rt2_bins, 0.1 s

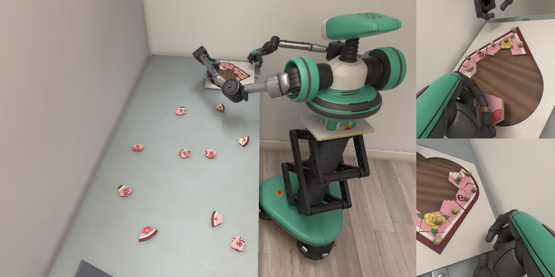R 613 196 867, 3 1 -100, 88 48 3, 10, tips 18 29 106, 18 65 108, 7 44 74, -10 40 66, -21 40 59. L 560 465 865, 0 -1 -100, -66 75 0, 1, tips 18 -34 107, 19 -56 109, 6 -44 67, -10 -41 59, -21 -40 54. Base. Camera -1003 845 1942, 69 -16 -70, -21 -98 0

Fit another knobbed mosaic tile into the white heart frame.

0 128 128 128 128 128 128 227 128 128 128 128 128 128 128 128 128 128 128 128 128 128 128 128 128 128 128 128 128 255 128 128 128 128 128 128 128 128 128 128 128 128 128 128 128 131 127 123
